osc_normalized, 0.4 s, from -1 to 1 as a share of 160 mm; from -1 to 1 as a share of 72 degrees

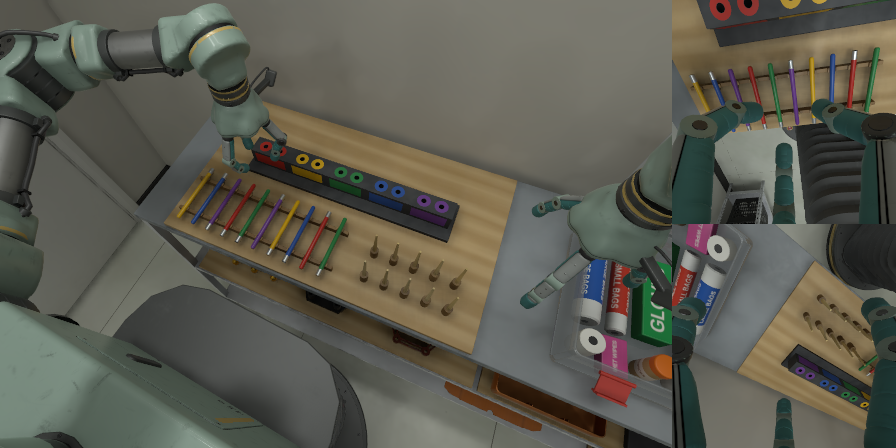R 461 -349 1091, 0 0 -100, -13 99 0, 142, tips 0 -82 147, 71 41 147, -71 41 147. L 476 190 1012, 0 0 -100, 42 -91 0, 49, tips 0 37 147, 26 -15 147, -26 -15 147. Base. Camera 161 -168 1565, 40 24 -89, 45 -89 -4

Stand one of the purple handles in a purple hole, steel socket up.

[0.000, 0.000, 0.000, 0.000, 0.000, 0.000, -1.00, 0.000, 0.000, 0.000, 0.000, 0.000, 0.000, 0.000, 0.000, 0.000, -0.069, -0.057, -0.253, 0.003, 0.001, 0.187, 0.43, 0.000, -0.034, -0.003, -0.001, -0.004, 0.000, 0.001, -0.005, 0.000, 0.000, 0.000, 0.000]
